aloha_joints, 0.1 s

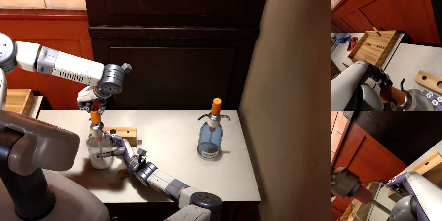R joints 58 14 -99 73 -132 -25 -77, 514 186 871, -34 94 0, 94 34 0, 89, tips 15 -7 124, 21 97 127, 4 96 126, -13 96 123, -28 104 102. L joints 126 26 -122 103 101 -103 150, 508 195 1059, 0 0 -100, -7 -100 0, 26, tips 17 -28 124, 24 -69 125, 6 -69 125, -10 -40 62, -21 -40 56. Torso joints 676. Base. Camera -170 -382 1884, 66 30 -69, 44 -90 4
[2.193, 0.450, -2.128, 1.798, 1.761, -1.799, 2.620, 0.27, 0.017, -0.028, 0.124, 0.024, -0.069, 0.125, 0.006, -0.069, 0.125, -0.010, -0.040, 0.062, -0.021, -0.040, 0.056, 1.006, 0.251, -1.728, 1.270, -2.300, -0.429, -1.341, 0.93, 0.015, -0.007, 0.124, 0.021, 0.097, 0.127, 0.004, 0.096, 0.126, -0.013, 0.096, 0.123, -0.028, 0.104, 0.102, 0.676, 0.000, 0.000, 0.000]

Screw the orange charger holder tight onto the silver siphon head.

[2.234, 0.581, -2.112, 2.004, 1.510, -1.637, 2.243, 0.12, 0.016, -0.038, 0.122, 0.023, -0.062, 0.124, 0.006, -0.065, 0.124, -0.010, -0.040, 0.059, -0.021, -0.040, 0.054, 1.007, 0.249, -1.730, 1.268, -2.299, -0.427, -1.337, 0.77, 0.015, 0.020, 0.127, 0.020, 0.092, 0.128, 0.005, 0.080, 0.126, -0.012, 0.092, 0.124, -0.029, 0.105, 0.102, 0.676, 0.000, 0.000, 0.000]
